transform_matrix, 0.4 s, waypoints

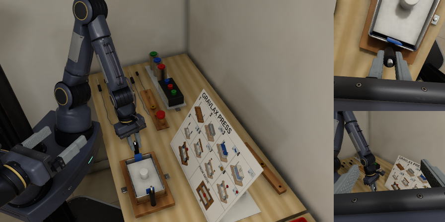R 357 -175 497, 14 99 -7, 97 -13 19, 110. L 337 155 104, 18 -13 -97, -57 -82 0, 19. Base. Camera 774 -526 993, -30 68 -67, 93 36 -5
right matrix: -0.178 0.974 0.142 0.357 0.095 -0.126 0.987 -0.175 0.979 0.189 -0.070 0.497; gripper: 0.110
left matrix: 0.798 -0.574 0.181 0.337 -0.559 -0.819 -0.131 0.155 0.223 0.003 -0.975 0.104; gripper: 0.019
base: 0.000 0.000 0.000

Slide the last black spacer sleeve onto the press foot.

right matrix: -0.179 0.974 0.142 0.357 0.095 -0.126 0.987 -0.175 0.979 0.190 -0.070 0.497
left matrix: 0.798 -0.574 0.183 0.337 -0.560 -0.819 -0.128 0.155 0.223 0.000 -0.975 0.099; gripper: 0.000
